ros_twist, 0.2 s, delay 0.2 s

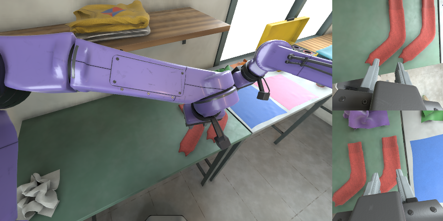R 578 -248 129, 31 22 -92, 47 -88 -5, 36. L 413 -101 144, 36 -6 -93, 13 -98 12, 36. Base. Head 0 48. Camera 129 0 519, 67 0 -74, 0 -100 0

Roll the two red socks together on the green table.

right_twist: {linear: {x: 0.082, y: 0.035, z: -0.068}, angular: {x: -0.04, y: 0.06, z: -0.07}}
right_gripper: {position: 0.036}
left_twist: {linear: {x: 0.041, y: -0.085, z: -0.082}, angular: {x: 0.15, y: -0.06, z: -0.56}}
left_gripper: {position: 0.036}
cmd_vel: {linear: {x: 0.000, y: 0.000}, angular: {z: 0.00}}
head: {pan: 0.00, tilt: 0.00}
